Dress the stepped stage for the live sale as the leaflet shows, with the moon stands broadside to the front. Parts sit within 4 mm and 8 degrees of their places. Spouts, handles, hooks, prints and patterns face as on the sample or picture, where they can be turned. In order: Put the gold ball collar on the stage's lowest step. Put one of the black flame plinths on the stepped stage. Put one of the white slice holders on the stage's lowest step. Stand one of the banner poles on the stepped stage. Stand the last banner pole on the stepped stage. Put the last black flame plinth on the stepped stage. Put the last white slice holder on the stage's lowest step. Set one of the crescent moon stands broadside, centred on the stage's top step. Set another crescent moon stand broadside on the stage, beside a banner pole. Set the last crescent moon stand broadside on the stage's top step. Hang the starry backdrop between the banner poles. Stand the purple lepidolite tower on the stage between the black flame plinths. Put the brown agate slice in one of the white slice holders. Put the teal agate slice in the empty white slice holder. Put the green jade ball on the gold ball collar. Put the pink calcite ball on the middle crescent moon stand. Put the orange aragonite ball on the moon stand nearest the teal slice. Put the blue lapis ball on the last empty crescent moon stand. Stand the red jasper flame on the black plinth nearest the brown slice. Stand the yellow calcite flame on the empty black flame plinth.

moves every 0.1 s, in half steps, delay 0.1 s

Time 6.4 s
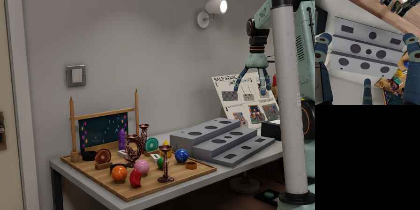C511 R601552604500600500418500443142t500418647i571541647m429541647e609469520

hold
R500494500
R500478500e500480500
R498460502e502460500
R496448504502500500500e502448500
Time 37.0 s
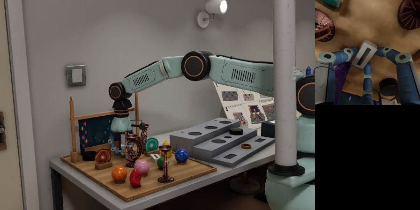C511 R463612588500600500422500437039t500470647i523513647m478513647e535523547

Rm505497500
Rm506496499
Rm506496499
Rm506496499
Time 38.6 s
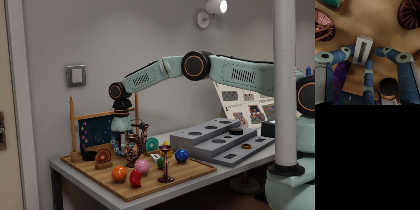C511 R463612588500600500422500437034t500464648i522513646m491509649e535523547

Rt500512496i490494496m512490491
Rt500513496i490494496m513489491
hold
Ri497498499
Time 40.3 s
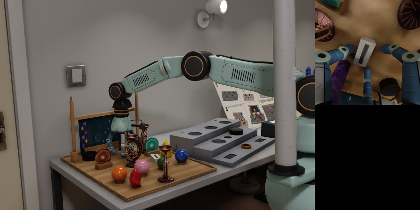C511 R463611588500600500422500437063t500460647i533520647m466520647e535523547

R500470500
R500478500
hold
R500498500
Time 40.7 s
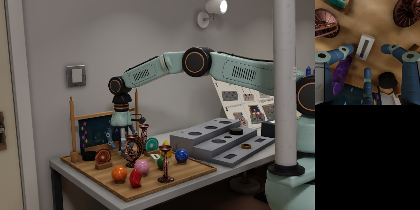C511 R463606588500600500422500437063t500460647i534520647m466520647e536520547

hold
hold
R500498500500504500500t500505500i495497500m504497500
R500496500502508500500
R500494502502514498500t500505500m504497500
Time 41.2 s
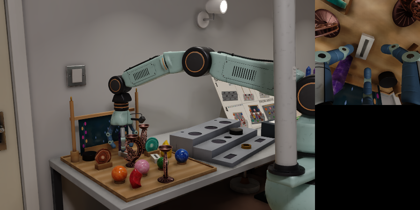C511 R463605588500600500421500439059t500463647i532519647m467519647e536519547

R500494506502520496500t500504500i497498500m504497500
R501498510502524496500t500503499i496497499m504498499
R501500512502528496500t500502500i499499500m502499500
R501504510502526496500t500503499i495497498m504498499
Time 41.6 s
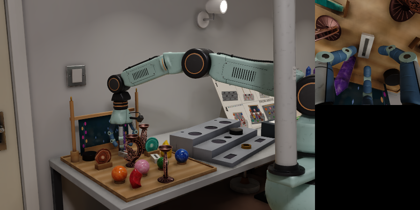C511 R463604589502600501412503452048t500468646i527516646m472516646e535523547

R501506508502522498500t500499500i500501500m499500500
R500506504502516498500t500500501i501501500m500500501
R500504502500510498500t500499501m499501501
hold
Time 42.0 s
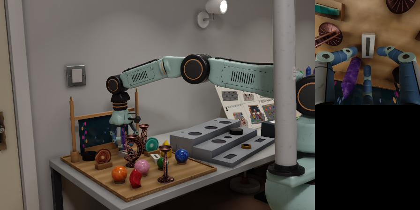C511 R463605591505600502406505466047t500468647i526516646m472516647e534528548

R500502500
hold
hold
R500506500500502500500
R500512500
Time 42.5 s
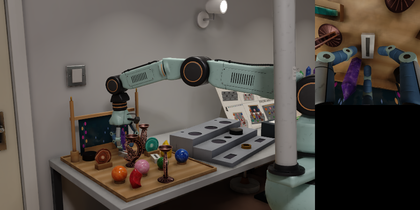C511 R463605591505600501406505466048t500468647i527516646m472516647e534528548

R500522500502502500500
R502528500
R500526500
R500516502
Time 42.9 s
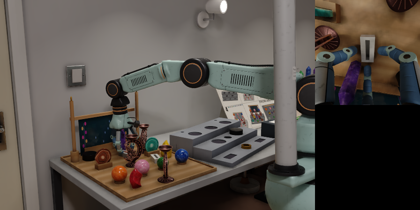C511 R463610591505600502405506468048t500468647i527516646m472516647e534530548

R500508500
hold
hold
Rt500506500i497498501m505497500
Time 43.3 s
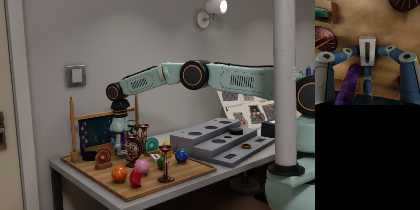C511 R463612591505600502405506468048t500468647i527516646m472516647e534531548

hold
Ri496497500m505497500
Rt500506500i495497500m505497500
Rt500505500i495497500m505497500
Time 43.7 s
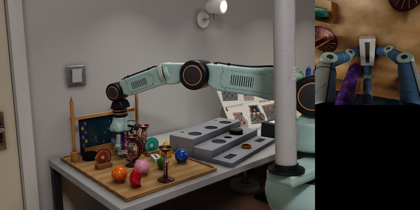C511 R463612591505600502405506468038t500474647i524514647m477513647e534531548

Rt500506500i495497500m505497500
Rt500502499i498499499m502499499
Rt500505498i494496497m506496497
Rt500508496i490494495m510494495
Rt500509496i488493494m512493494
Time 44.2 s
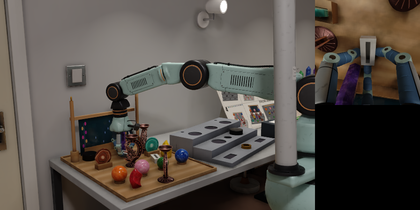C511 R463612591505600502405506468031t500477647i521512647m480512647e534531548

Rt500509496
Ri489493495
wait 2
R500488500
R500472500500496500500
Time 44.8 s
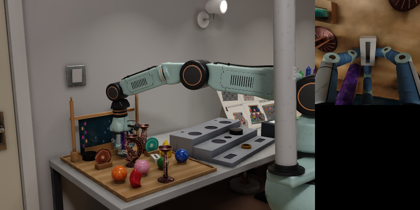C511 R463611591505600502405505468030t500478646i521512646m480512646e534530548

R504448498500486500500
R510426493500476500500
R519412485500470500500
R533408478498466500500
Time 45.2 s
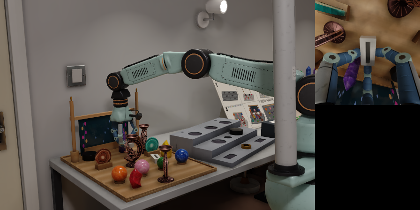C511 R465599590504600503410505456030t500478646i521512646m480512646e535522547

R550420470500464500500
R568436467500464498500
R584454466500464498500
R594472471500464498500
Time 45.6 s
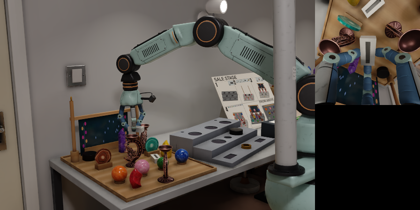C511 R479582583503600505428505431030t500478646i521512646m480511646e548489541

R601488475498464498500
R603498479498464498500
R603506485500466498500
R601510487500466498500
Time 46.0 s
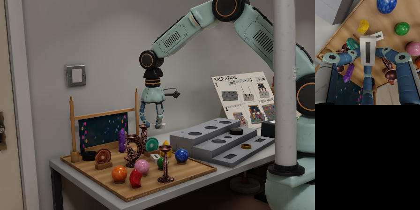C511 R498581578502600505446505416030t500478646i521512646m480511646e559476537

R601514489500464498500
R599518489500464498500
R600522491500464498500
R600522493500466498500
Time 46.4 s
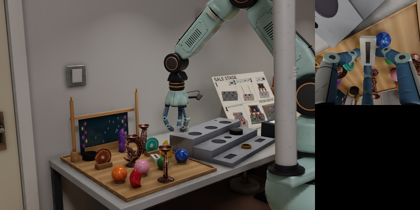C511 R520585576501600506471506405030t500478646i521512646m480511646e572466535

R602526493500464498500
R598528491500464498500
R596532491502464498500
R596534491502464498500
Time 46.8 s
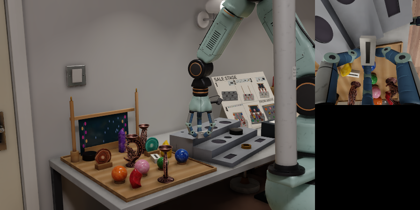C511 R542591574500600506498506400030t500478646i521512646m480511646e582461534

R594540492500464498500
R588544492500466500500
R570544491500472500500
R550542493500476498500
